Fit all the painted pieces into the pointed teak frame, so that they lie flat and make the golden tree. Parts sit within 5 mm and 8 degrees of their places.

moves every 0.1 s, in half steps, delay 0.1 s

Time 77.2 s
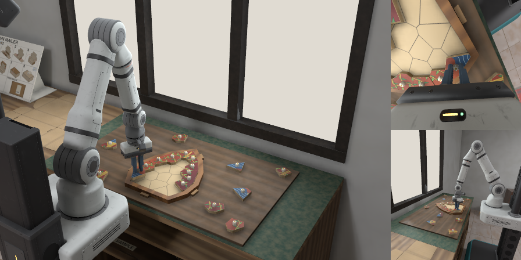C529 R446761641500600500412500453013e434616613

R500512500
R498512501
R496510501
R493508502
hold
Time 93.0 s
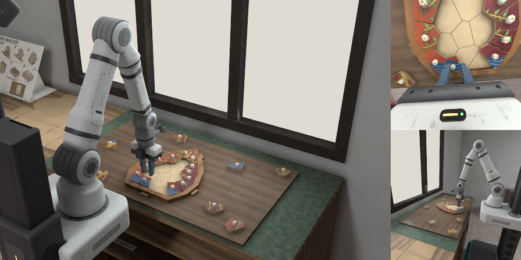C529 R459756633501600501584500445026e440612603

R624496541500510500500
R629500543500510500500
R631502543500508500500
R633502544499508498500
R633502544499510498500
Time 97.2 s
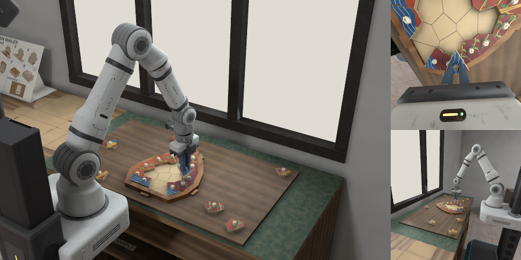C529 R489752630501600501560498580013e455616598

R405516446499414502500
R426530460500434500500
R451538473500456500500
R476532488499478502500
R493520496499492502500
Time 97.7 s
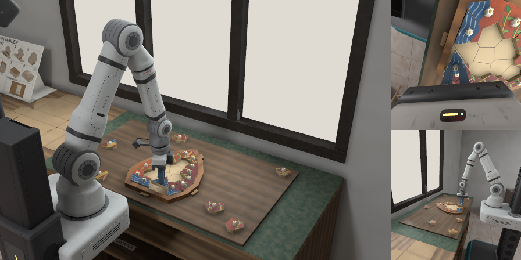C529 R470758619501600501505499600013e448612597

hold
hold
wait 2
R500502500
R500508500
R500512500
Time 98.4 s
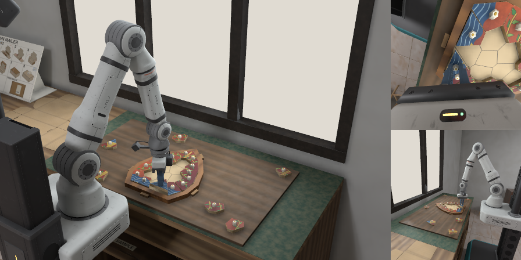C529 R470760619500600501504499600013e450614599

R500512500
R500512500
R498512499
R501512498
R503510497
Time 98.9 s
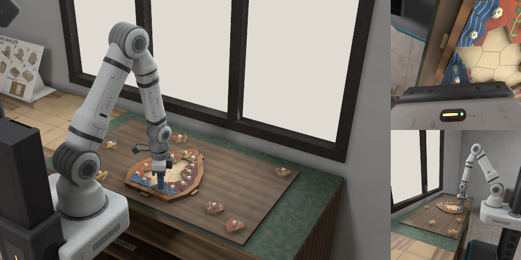C529 R470763619500600501504499600013e452616601

hold
hold
hold
R500500500501500498513
hold
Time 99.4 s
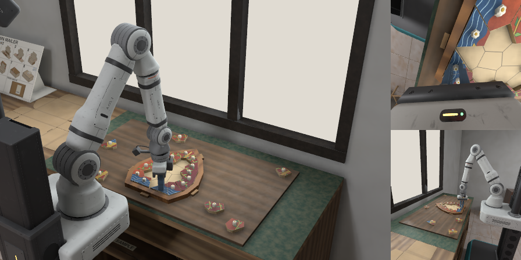C529 R470764619500600501504499600013e453617602

R500500500500500500500
hold
R502498501
R502490501
R506476502
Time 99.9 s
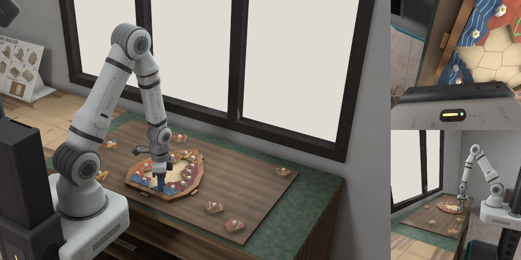C529 R470764619500600501504499600026e453617602

R521458506501502498500
R544448512499504496500
R579458523500508494500
R606474530500510492500
R625492535498512491500
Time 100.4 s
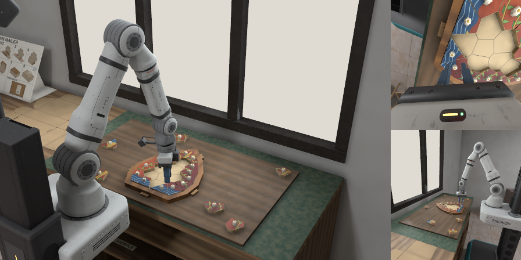C529 R479755621503600501507499600026e450612596

R635498538499512489500
R637502538499512487500
R639502539499512487500
R639502539497512489500
R638502541497512489500
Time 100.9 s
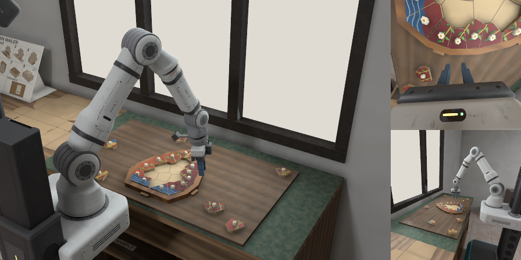C529 R512754630511599499517499599026e463621599

R638502541497514487500
R637500538499514487500
R637500538499512487500
R639502539497512487500
R638502541497512489500
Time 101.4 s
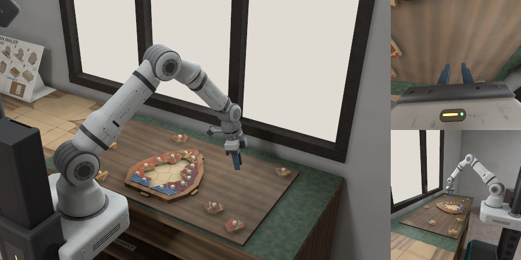C529 R547753640520598495528499596026e478636604

R637502538497512489500
R629504534497512489500
R617512533497512489500
R596526530498510491500
R569540520498506493500
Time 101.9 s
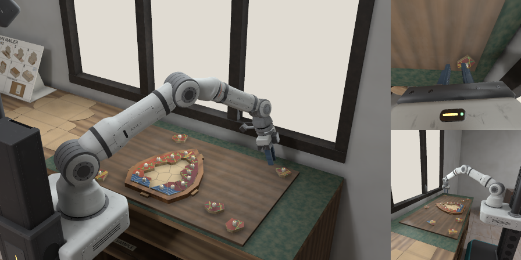C529 R580754649527596489538500592026e492664610

R538548512
R515546506
R504532501501500498500
R502518501
hold
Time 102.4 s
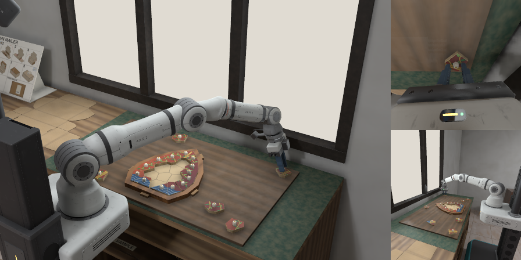C529 R590764652529595487541500591026e497685612

hold
hold
hold
R500500500500500500480
hold
hold
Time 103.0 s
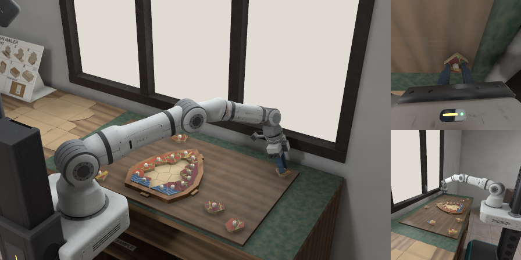C529 R590765652530595487541499591026e497686613

hold
hold
R498494499
R498486499
R489468501501508498500
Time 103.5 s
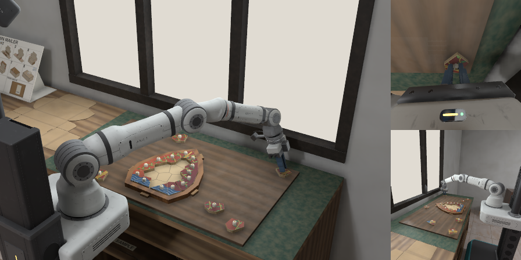C529 R590765652530595487541500591013e497685613

R477448502500520500500
R451436504500540500500
R425440503500560500500
R401458505500576500500
R386478507499588502500
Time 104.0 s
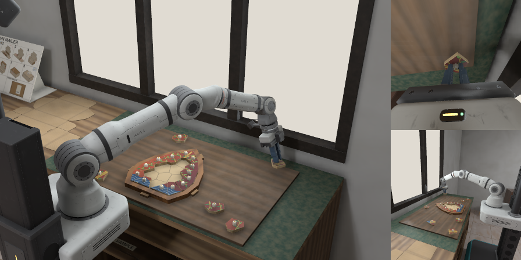C529 R581753652526595481562499578013e492672614

R380494509498594501500
R377498511498596501500
R377498511499596502500
R377500511500596500500
R377500513500596500500
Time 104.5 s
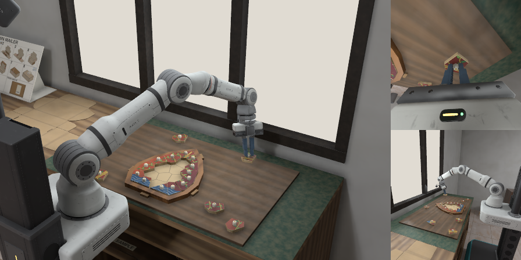C529 R552750655504595468599499510013e483660619

R374500514499596502500
R376500517501596502500
R377500517501596502500
R379500519502596501500
R379498519502596501500
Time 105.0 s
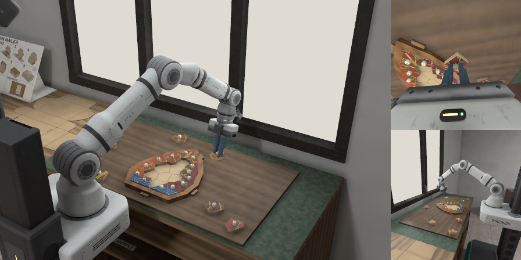C529 R521750659479595476575500434013e475648619

R385504519502592501500
R393514519502586501500
R415526517502570501500
R441536511502550501500
R467534506502528501500
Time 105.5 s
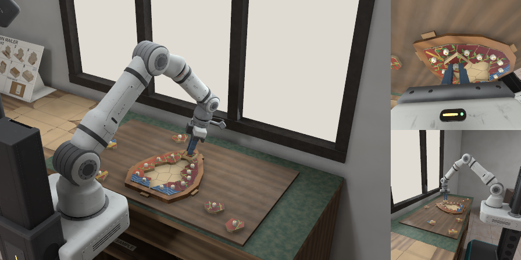C529 R494753664469595497509500400013e466635617

R485526502
R496512501500502500500
hold
hold
R500500500
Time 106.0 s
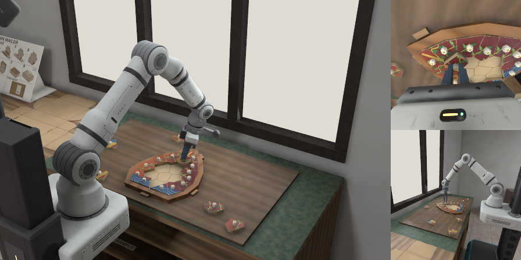C529 R490758664468595502497501400013e466636618

R502502501
R502508501
R501510502
R499512502
R500512500
R501512498
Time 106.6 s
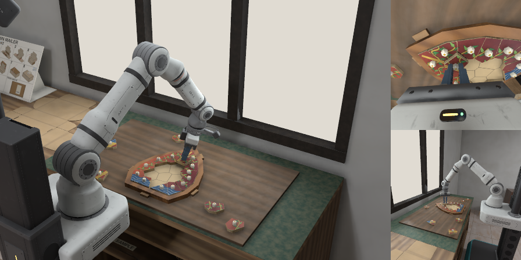C529 R490760665468595502497501400013e466637619

R500512500500502500500
R499510502
R499506504
hold
R499502502
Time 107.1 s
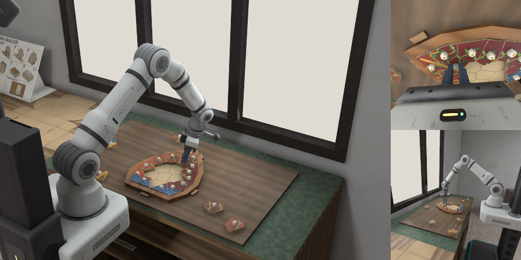C529 R490763665468595502496501400013e467639619

hold
R500502500
R500502500500500500513
hold
hold
hold
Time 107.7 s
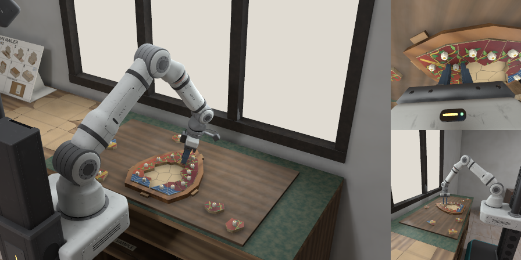C529 R490763665468595502496501400026e467639620

hold
R500490500
R496480499
R481464495501502498500
R459454489499502496500
R426462482500502492500
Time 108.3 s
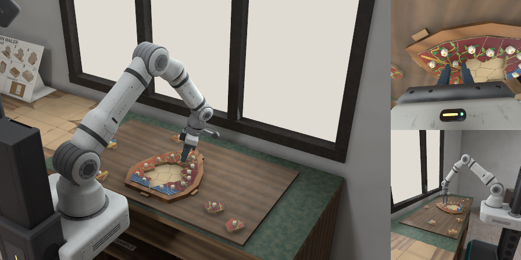C529 R489760665468595502496501400026e465636618

R397478477499504489500
R373494470500506485500
R364496468498506485500
R360498467498506485500
R360498467498506485500
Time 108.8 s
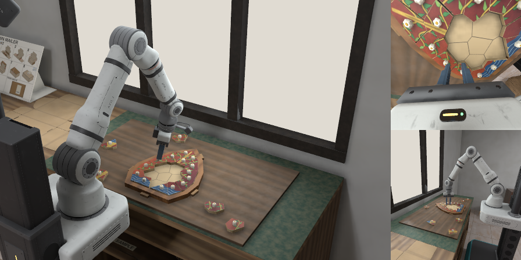C529 R463755659479598503492501400026e447622615

R360500467498506485500
R360498467498506485500
R362500467498504485500
R366504468500504485500
R385518472499504487500
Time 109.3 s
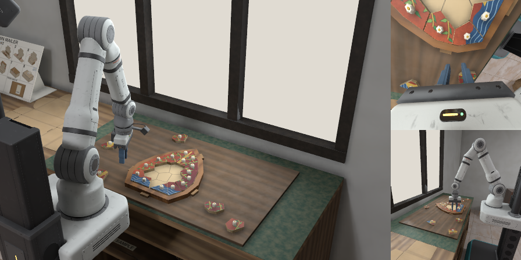C529 R427755651493600501487500401026e423613612

R411534478498504491500
R447546488
R474550495500502500500
R492538498500502500500
R498524499
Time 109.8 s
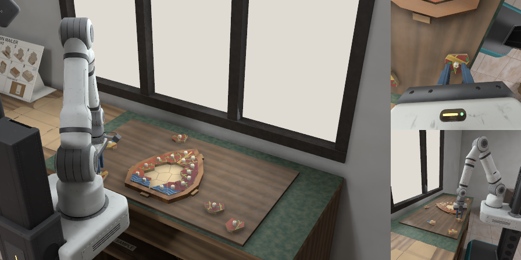C529 R408763646500600501484501401026e409617619

hold
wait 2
R500500500
hold
R500500500500500500480
R500500500
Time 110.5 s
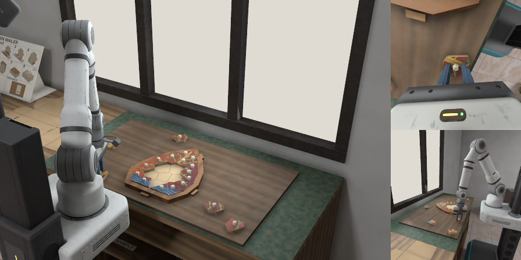C529 R408767646500600500484500401026e409619622

hold
hold
hold
hold
R500496500
R502488501
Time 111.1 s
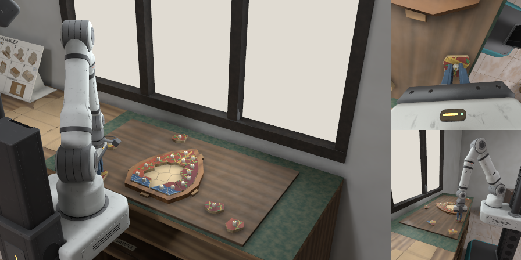C529 R408767646500600500484500401013e409619622

R506470502500492500500
R516448502500480500500
R531436502500462500500
R550438505500440500500
R564454509498420499500
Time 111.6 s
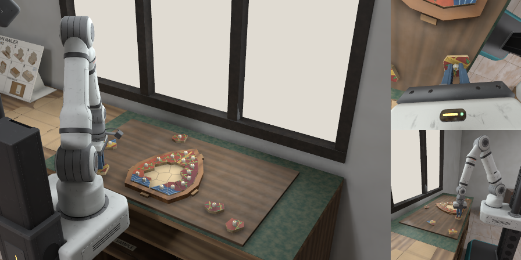C529 R411758646500600501497501400013e411613613

R574476509498408499500
R577492508498402499500
R578500508500400500500
R578500510500400500500
R578500508500402500500
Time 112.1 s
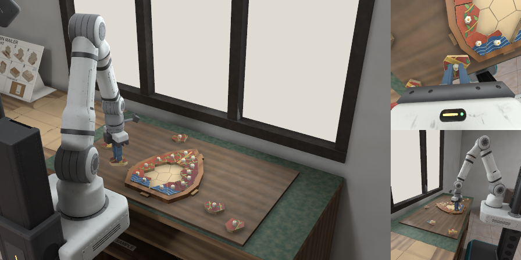C529 R429751648500600500568500427013e421611608

R578500508498400499500
R578500508500400500500
R578500508501400498500
R577500508501402498500
R577500508501400498500
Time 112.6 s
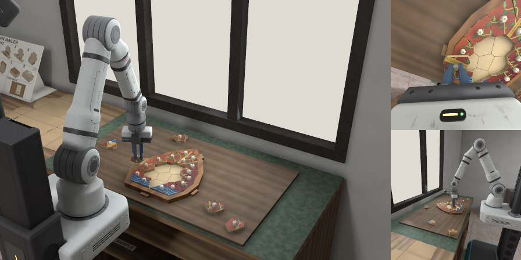C529 R448751650500600500600500504013e432613609

R578500510500400500500
R578500508500400500500
R578500508500402500500
R575504507500404500500
R572512509500408500500
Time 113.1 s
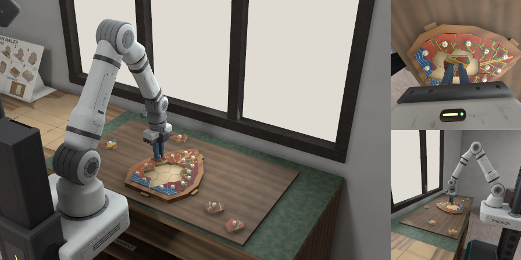C529 R468751653500600500562500579013e442616610

R560522508502420499500
R544534506502440499500
R526536503501464498500
R512528501500482500500
R504516501
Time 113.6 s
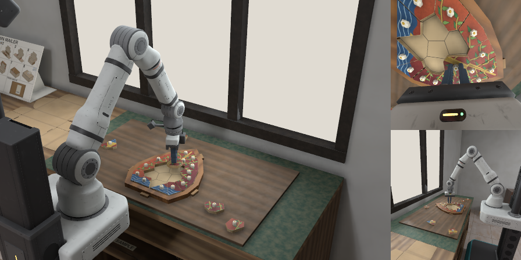C529 R482757654500600501506499600013e451622613

hold
hold
hold
hold
R501504498
R500508500
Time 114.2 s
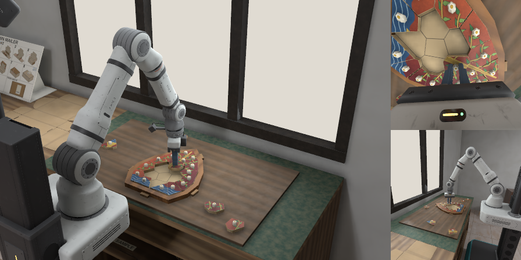C529 R482760654500600501504499600013e452624614

R500512500500498500500
R500512500
R500510500
R500510500
R504510501
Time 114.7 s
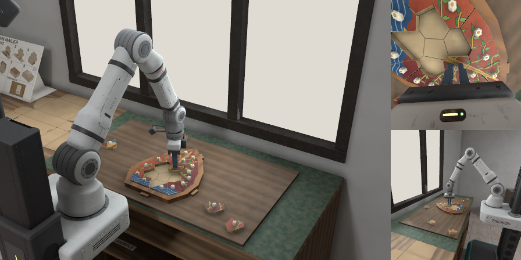C529 R482762654500600501503499600013e453625615

R506510502
R505506503
hold
R502502501
hold
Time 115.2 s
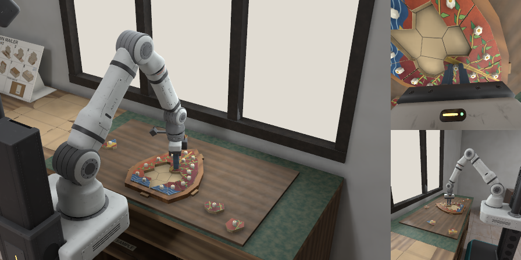C529 R483764655500600501503499600013e454627617

hold
R500500500
hold
hold
hold
R500500500500500500513
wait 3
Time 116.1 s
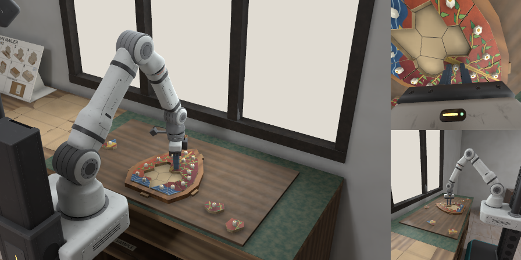C529 R483764655500600501503499600025e454627616

R500498500
R500492500
R500480500
R499462502500502500500
R500452508500506500500
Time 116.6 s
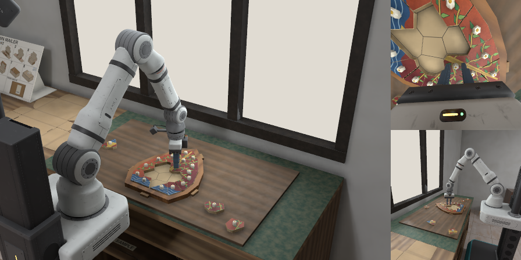C529 R483761655500600501503499600026e454626616

R499460533500518500500
R501478560500534500500
R503494598500552500500
R503500621500566500500
R501502637500574500500
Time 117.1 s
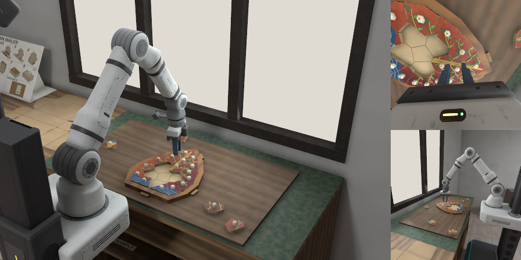C529 R484754669500600501531499595026e450625617

R501502643500578500500
R501502643500580500500
R502508641502580501500
R501520627502570501500
R501534604502558499500
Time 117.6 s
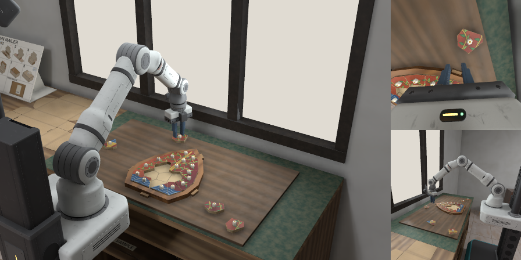C529 R484755705500600500583500555026e450643635

R502546569502540499500
R500548539502524501500
R500536515502510501500
R501520504
R500506500
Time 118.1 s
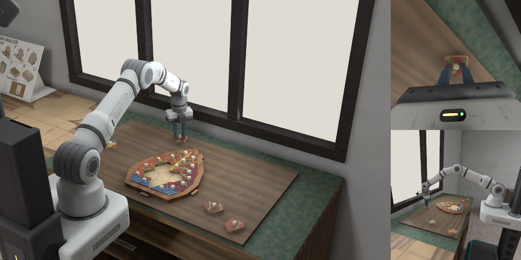C529 R485765718500600501595500532026e451661645

hold
hold
R500500500500500500480
hold
hold
hold
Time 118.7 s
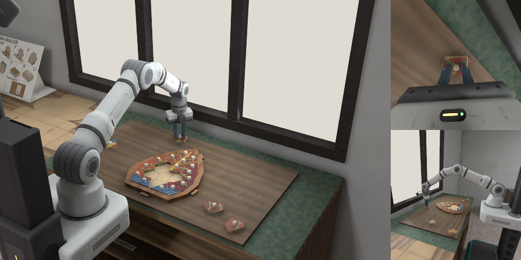C529 R485766718500600501595500532021e451662645

hold
hold
R501494498
R501486498
R499468489
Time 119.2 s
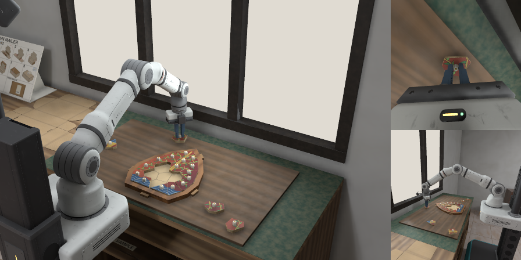C529 R485765718500600501595500532013e451662645

R493448473500498500500
R486436444500496500500
R480442412500492500500
R475460384498490499500
R469478368498490499500
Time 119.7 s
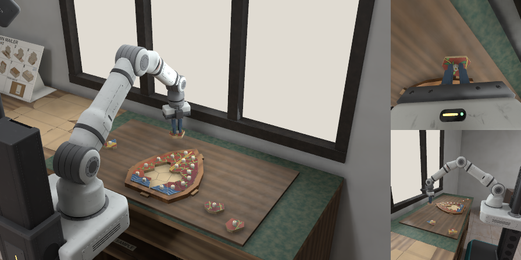C529 R481753705500600502593499536013e448646637

R466492363498490501500
R467498359498490501500
R468502363499490502500
R470508372500490500500
R474520394498492499500
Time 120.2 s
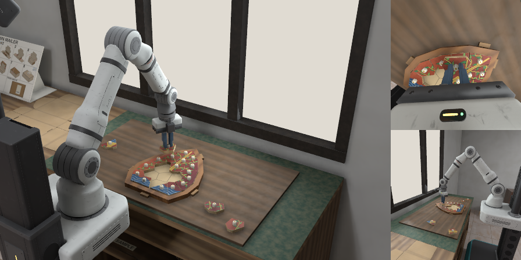C529 R473752670500600502590499544013e444624620

R481532425498494499500
R489534456
R495526480
R500514494
hold
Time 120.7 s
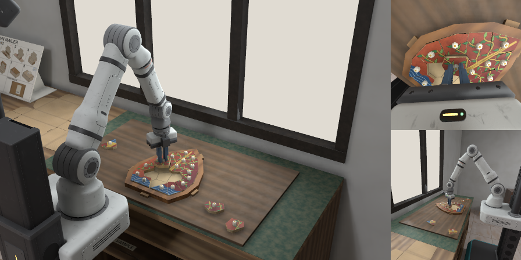C529 R469759656500600501588499547013e445621615

R500500500500498500500
hold
hold
R500500500
R500504500
R499510502
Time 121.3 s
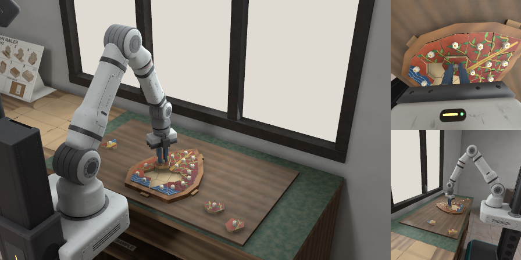C529 R470759656500600501588499548013e445622616

R499512502
R499512502
R500510500
R500512500
R500512500
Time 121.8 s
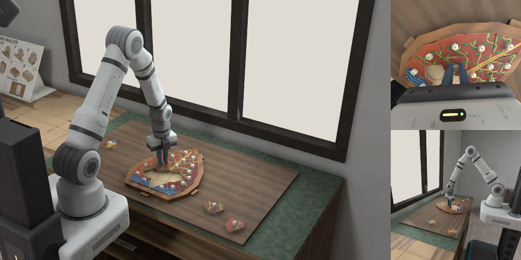C529 R469762657501600501588499548013e446623618

R502510501
R502508501
hold
hold
R500500500
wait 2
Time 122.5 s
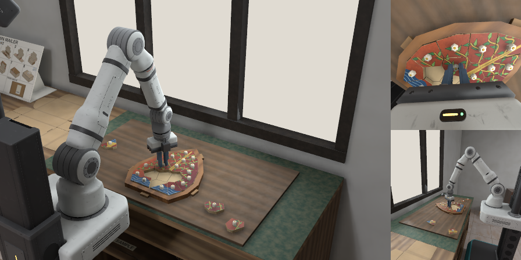C529 R470764657500600501588499548013e447625619

hold
R500500500500500500513
hold
hold
hold
hold
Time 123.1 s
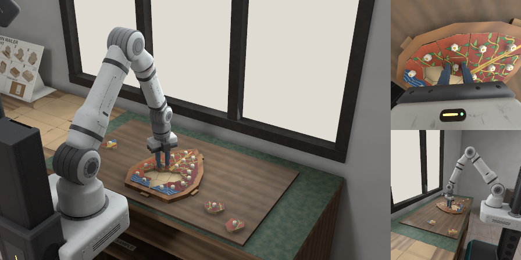C529 R470764657500600501588499548026e447625619

R500494500
R502486499
R509470488500502500500
R521454475500506500500
R540454451500510500500
R561470427500516500500
